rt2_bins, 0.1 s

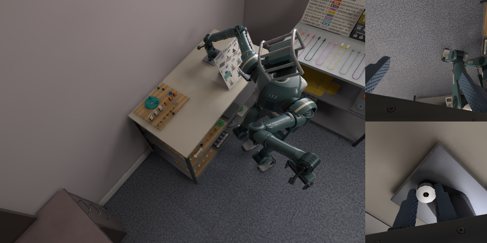R 65 -739 44, -1 2 -100, -24 -97 -2, 28. L 314 475 378, 0 0 -100, 0 -100 0, 110. Base. Camera 800 590 1548, -13 -51 -85, -87 47 -15

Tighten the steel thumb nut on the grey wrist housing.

0 128 128 128 128 127 124 177 128 128 128 128 128 128 0 128 128 128
